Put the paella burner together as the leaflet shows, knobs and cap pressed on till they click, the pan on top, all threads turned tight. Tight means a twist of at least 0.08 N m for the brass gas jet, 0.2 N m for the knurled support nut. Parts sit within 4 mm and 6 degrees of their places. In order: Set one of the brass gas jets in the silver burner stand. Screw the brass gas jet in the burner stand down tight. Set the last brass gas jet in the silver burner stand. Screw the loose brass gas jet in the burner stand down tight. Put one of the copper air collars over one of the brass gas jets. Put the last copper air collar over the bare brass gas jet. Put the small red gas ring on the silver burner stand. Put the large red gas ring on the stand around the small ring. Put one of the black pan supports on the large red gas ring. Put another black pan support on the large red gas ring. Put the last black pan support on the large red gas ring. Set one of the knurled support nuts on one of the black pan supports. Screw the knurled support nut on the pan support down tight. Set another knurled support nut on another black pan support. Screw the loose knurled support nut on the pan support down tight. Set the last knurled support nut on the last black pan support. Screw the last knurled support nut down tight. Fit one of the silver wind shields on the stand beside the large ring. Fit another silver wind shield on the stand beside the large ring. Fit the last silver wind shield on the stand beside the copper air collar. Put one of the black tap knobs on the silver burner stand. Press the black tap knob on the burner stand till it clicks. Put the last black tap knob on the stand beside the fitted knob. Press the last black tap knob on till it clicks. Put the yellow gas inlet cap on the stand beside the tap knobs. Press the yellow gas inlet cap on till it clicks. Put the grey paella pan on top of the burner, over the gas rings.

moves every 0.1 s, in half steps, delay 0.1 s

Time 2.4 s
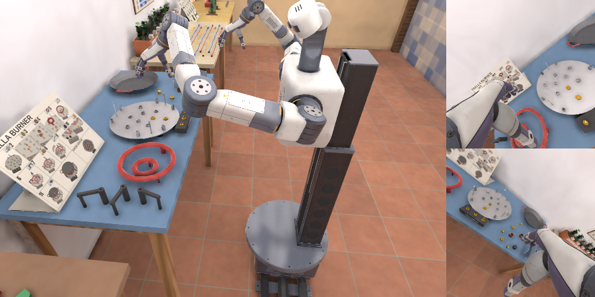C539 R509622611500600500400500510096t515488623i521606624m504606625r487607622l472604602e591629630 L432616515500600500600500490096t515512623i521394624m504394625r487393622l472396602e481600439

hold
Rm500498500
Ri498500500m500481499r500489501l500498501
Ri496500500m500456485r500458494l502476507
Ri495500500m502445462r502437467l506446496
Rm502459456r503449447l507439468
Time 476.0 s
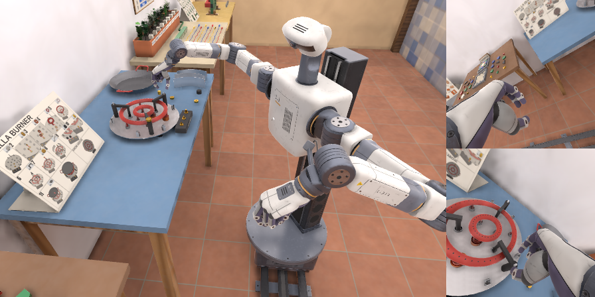C539 R419665595500600499402500518018t515523624i515569625m506544573r490541565l478539559e516635624 L531647365500600501600500506025t515473624i524433626m507433626r490460566l479460560e629633365

R509510607502520501500m500500502e536512515 Le500498500
R507518603500520500500
R506536598500518500500l501501500
R508556589501516498500
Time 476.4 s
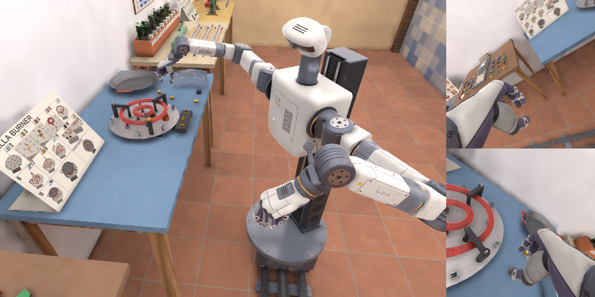C539 R421668613500600499405500530024t515520625i515574626m506544575r490540566l479539560e523637626 L531647365500600501600500506025t515473624i524433626m507433626r490460566l479460560e630633365

R506576562503510500500
R502584537502506501500
R501576516
R501554506
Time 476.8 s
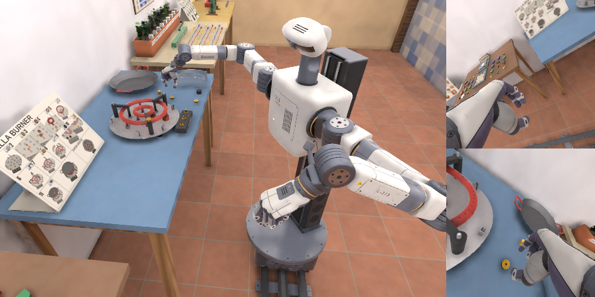C539 R422684622500600500406500535024t515520625i515574626m506544575r490540566l479539560e527637627 L531647365500600501600500506025t515473624i524433626m507433626r490460566l479460560e630633365

R500528500
hold
hold
hold
R501516498
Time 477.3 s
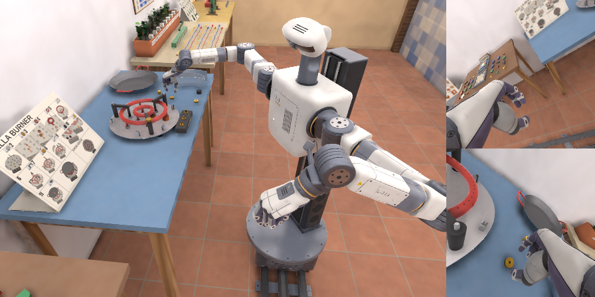C539 R422688622499600500406499535024t515520625i515574626m506544575r490540566l479539560e527637627 L531647364500600501600500506025t515473624i524433626m507433626r490460566l479460560e630633365

R500532497
R501542498500502497500
R500542500
R500536500500500500500e496508499 Le501500498
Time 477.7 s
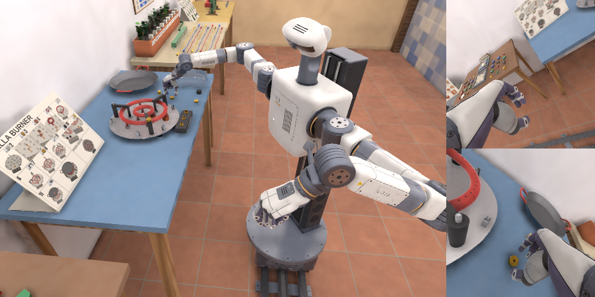C539 R422696622501600500407501536024t515520625i515574626m506544575r490540566l479539560e526637627 L531647365500600501600500506025t515473624i524433626m507433626r490460566l479460560e630633365

R500528500
hold
hold
R500500500
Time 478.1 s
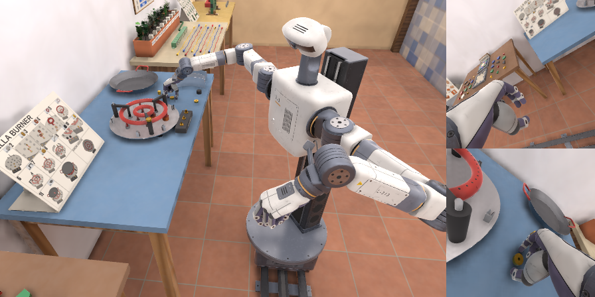C539 R422698622500600500406500535024t515520625i515574626m506544575r490540566l479539560e526638627 L531647364500600501600500506025t515473624i524433626m507433626r490460566l479460560e630633365

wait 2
Rt500506500i499495500
hold
Ri500494500
Rt500505500i500494500
Rt500505500i500494500
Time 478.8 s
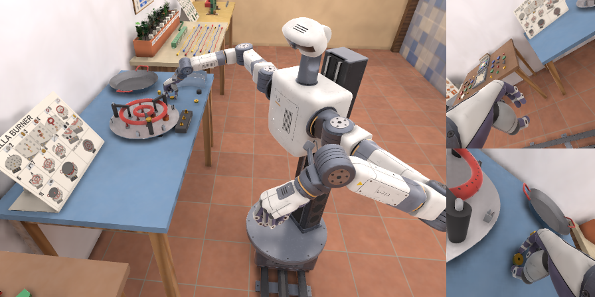C539 R422698622500600500406500535016t515525625i515569626m506544574r490540566l479539560e526638627 L531647364500600501600500506025t515473624i524433626m507433626r490460566l479460560e630633365

Rt500505500i500494500
Rt500501499i500497499
Rt500506498i501492498m500500499r500500499l500500499
Rt501512497i502488496m500500497r500500497l500500497
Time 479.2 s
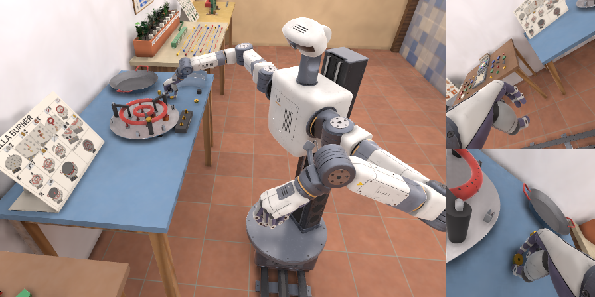C539 R422698622500600500406500535012t515528624i515565626m506544574r490540566l479539559e526638627 L531647365500600501600500506025t515473624i524433626m507433626r490460566l479460560e630633365

Rt502516496i503485496
Ri502486496m500500497r500500497l501500497
Rt501510497i501490497m500500497r500500497l501500498
Rt501506498i500494498m500500497r500500497l500500498
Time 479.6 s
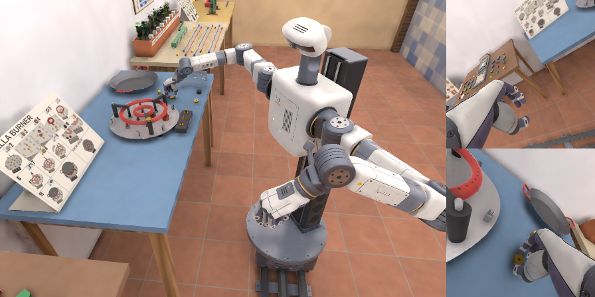C539 R422698622500600500406500535010t515529624i515564625m507544570r490540562l479539556e526638627 L531647364500600501600500506025t515473624i524433626m507433626r490460566l479460560e630633365

Rm500500497r500500497l500500498
Rt501507499m500500497r500500497l500500498
Rm500500497r500501498l500501498
hold
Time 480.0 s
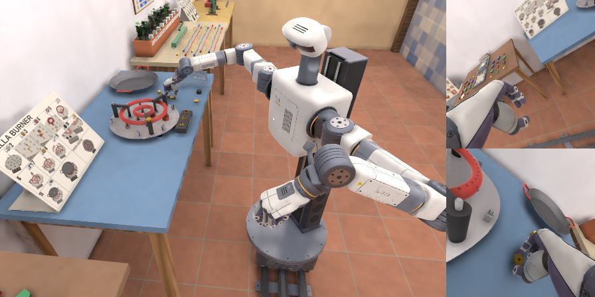C539 R422698622500600500406500535011t515528624i515564625m507544566r491540559l479540553e526638627 L531647365500600501600500506025t515473624i524433626m507433626r490460566l479460560e630633365

hold
Rr499501499
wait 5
Rt500503499i500497499
Rt499500500i500499500
Rt500498500i500502500
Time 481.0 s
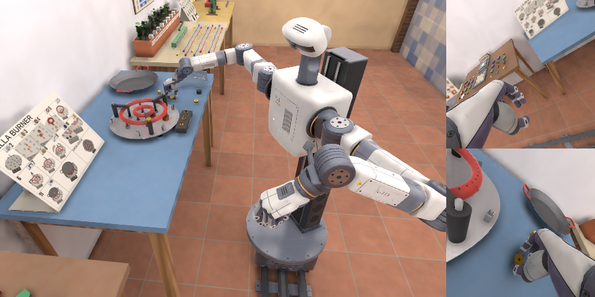C539 R422698622500600500406500535012t515528624i515565625m507544566r490541558l479541553e526638627 L531647365500600501600500506025t515473624i524433626m507433626r490460566l479460560e630633365

Rt500496500i500504500
Ri500504500
Rm500500501r500500501l500500501
Rm500500505r500500503l500499504
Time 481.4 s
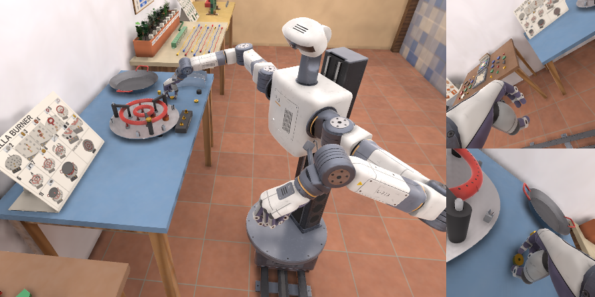C539 R422698622500600500406500535017t515524625i515569625m507544566r490541558l479541553e526638627 L531647365500600501600500506025t515473624i524433626m507433626r490460566l479460560e630633365

Rr500500503
Rm500500502r500500503l501499504
R500502503m500500502
Rm500500502r500500502
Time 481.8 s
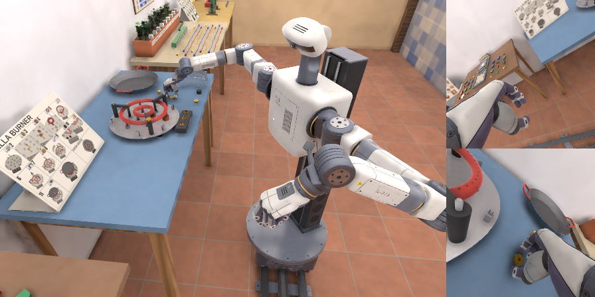C539 R422698622500600500406500535018t515524624i515570625m507544570r490541562l479539557e526638627 L531647365500600501600500506025t515473624i524433626m507433626r490460566l479460560e630633365

Rr500500502l500500501
Rm500500502
Rr500499501
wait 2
Rt500505500i500495500m499500501r500500502l501500501
hold
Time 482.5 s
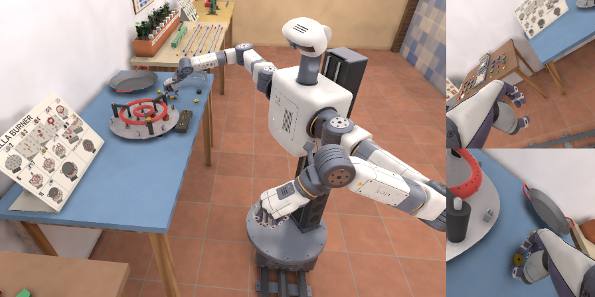C539 R422699622500600500406500535018t515524624i515570625m507543573r490540564l478539559e526638627 L531647364500600501600500506025t515473624i524433626m507433626r490460566l479460560e630633365

Rt500505500i500494500l500500501
R502502501t500505500i500494500
Rt500501499i500497499
Rt501506498i501492498r500500499l500500499
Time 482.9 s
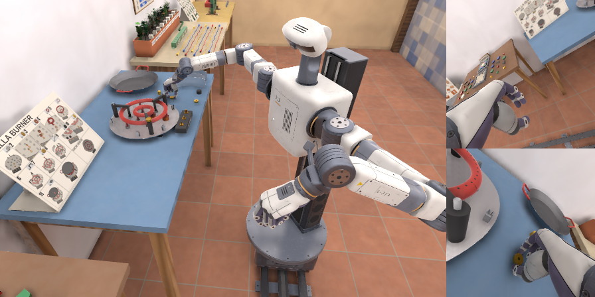C539 R422698622500600500406500535012t515528625i515566626m506543574r490540566l478539560e526638627 L531647364500600501600500506025t515473624i524433626m507433626r490460566l479460560e630633365

Rt501511497i502488496m500500497r500500497l501500497
Rt501515496i502485496
Rm500500497r500500497l501501497
Rt501512497i502487497m500500497r500500497l501501497
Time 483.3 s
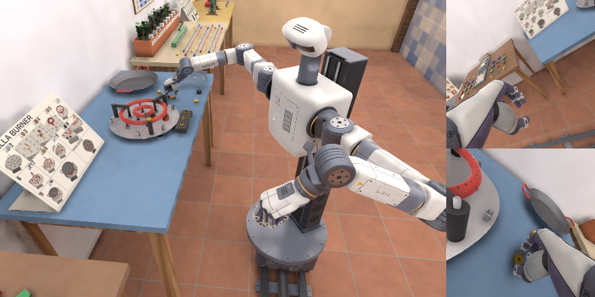C539 R422698623500600500406500535010t515529624i515565625m506543571r490540563l479539557e526638627 L531647364500600501600500506025t515473624i524433626m507433626r490460566l479460560e630633365

Rt501514496i502486495m500500497
Rm500500497r500500497l500500498
Rt502514496i502486496m500500497l500500498
R500498500t501508498i501493498m500500497r500501497l500500498
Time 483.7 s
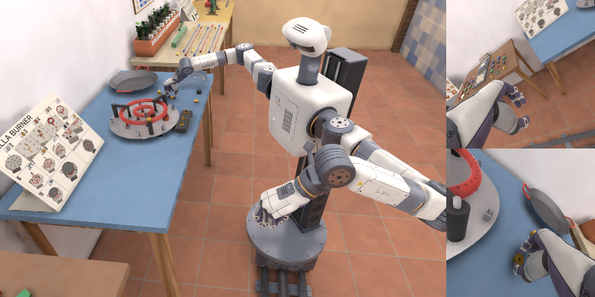C539 R422699623500600500406500535010t515529624i515564625m506543568r490540560l479540554e526638627 L531647364500600501600500506025t515473624i524433626m507433626r490460566l479460560e630633365

R500478500t501506499i501495499m500500497l500501498
R498454499m500501498
R498430499r499502499
R500414500m500501500
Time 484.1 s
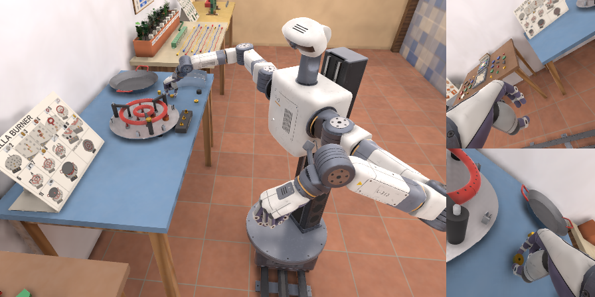C539 R422693622500600500406500535011t515529624i515565625m506544564r490541558l479541552e527637627 L531647365500600501600500506025t515473624i524433626m507433626r490460566l479460560e630633365

R500406500m500500501r500501500l500500501
R500410500
R500424500t501508498i501492498
R500440500t501509498i501491498m500500499r500500499l500500499
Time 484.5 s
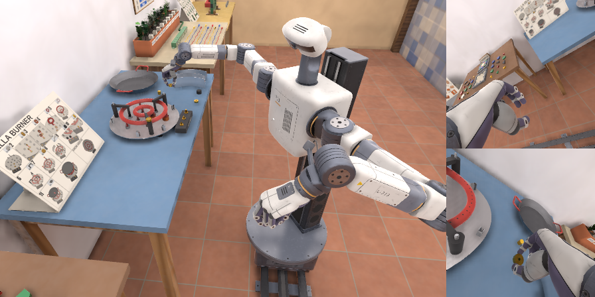C539 R422673622500600500406500535011t515529624i515565625m506544565r490542558l478541553e526637627 L531647365500600501600500506025t515473624i524433626m507433626r490460566l479460560e630633365

R500468500t501511497i501489497
Rt501512497i501488497m500501498l500501499
Rt502514496i502487496
Rt501509498i501491498r500501499
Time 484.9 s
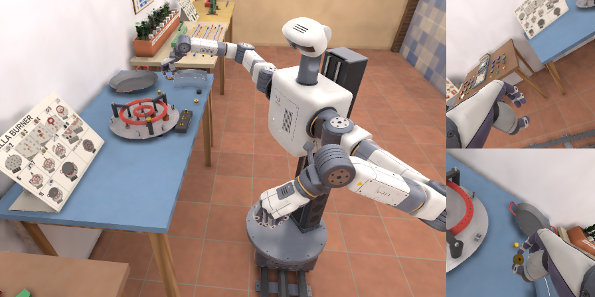C539 R422669623500600500406500535010t515529624i515564625m506545563r490542557l478542551e525637627 L531647365500600501600500506025t515473624i524433626m507433626r490460566l479460560e630633365

Rt501506499i501494499
Rm500500501r500500501 B500500503
Ri501494498m500499502l501499501 B500500513
B500500528
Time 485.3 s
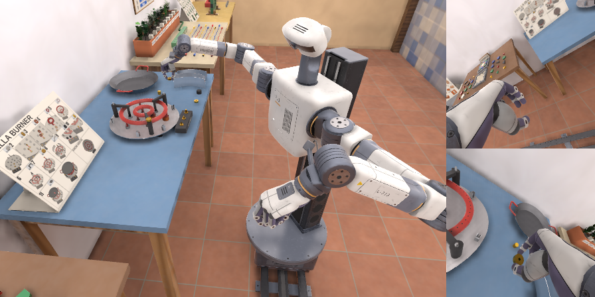C539 R421669622500600500406500535011t515529625i515565626m506545563r490543557l478542551e524637626 L532647364500600501600500507025t515473624i524433626m507433626r490460566l479460560e631633365

B500500543
B500500554
B500500564
B500500571
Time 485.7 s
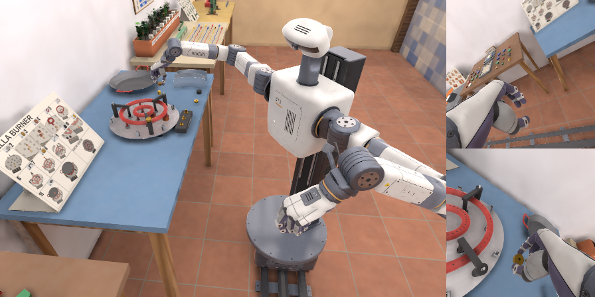C539 R404669594500600500402500519011t515529625i515565625m506544565r490543557l478541552e505637615 L554647357500600501597500522025t515473624i524433626m507433626r490460566l479460560e651633374

B500499574
B500499575
B499500573
B499500567
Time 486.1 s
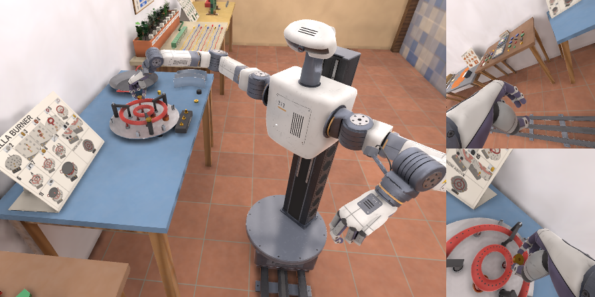C539 R388669552500600500400500498011t515529625i515565625m506544565r490543557l478541552e482637595 L586647354499600501590500543025t515473624i524433626m507433626r490460566l479460560e677633391

B500500558
B500500545
B500500532
B500500518
